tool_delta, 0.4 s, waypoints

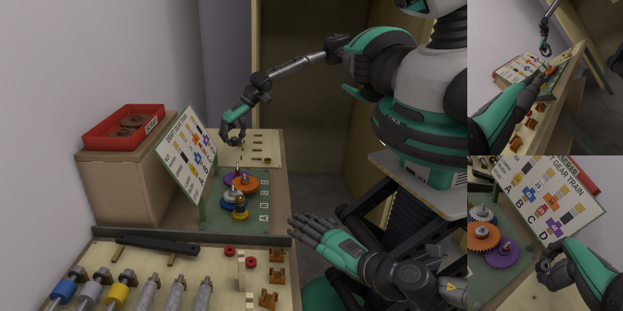R -12 433 928, 0 100 0, -96 0 -29, 21, tips 15 30 124, 24 66 125, 6 65 125, -10 43 56, -22 42 51. L 178 497 445, -23 88 41, 46 47 -75, 30, tips 55 -104 74, 27 -144 97, 4 -153 102, -17 -145 98, -40 -122 85. Base. Camera 547, -2 47 88, 100 3 0

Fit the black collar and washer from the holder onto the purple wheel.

R588519500500500497485t500509497i499495498m501494497r499500500l501499501 L500499500500499499499t500500499i500500500m500501500r500500500 B500500500
